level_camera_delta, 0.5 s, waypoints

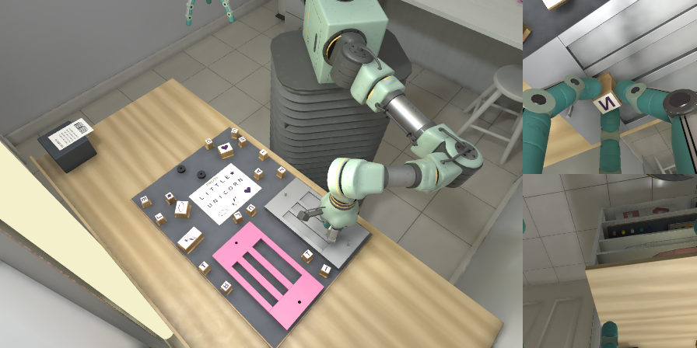R -181 646 1111, 0 100 0, 13 0 -99, 142, tips 0 -82 147, 71 41 147, -71 41 147. L 176 821 397, 1 100 1, -71 0 70, 16, tips 0 14 147, 15 -8 147, -15 -8 147. Base. Camera 882, -1 82 57, 100 1 0

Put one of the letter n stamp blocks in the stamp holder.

R500500501500500500500 L500506499501501500485t500498499i492501497m507502497 B500500500
